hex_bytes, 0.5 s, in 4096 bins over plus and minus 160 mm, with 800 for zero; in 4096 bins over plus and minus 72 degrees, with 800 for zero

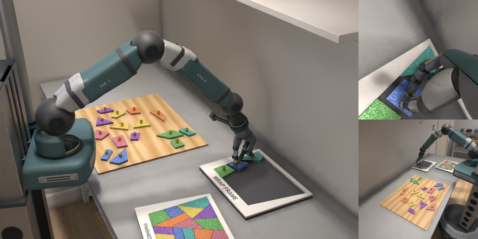R 182 951 1490, -18 94 -30, 76 33 57, 5, tips 21 21 126, 22 42 116, 5 40 64. Base. Camera 985, -2 46 89, 100 4 0

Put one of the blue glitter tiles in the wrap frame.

8217F4834800800800FFF800800800800800800800800800800800800
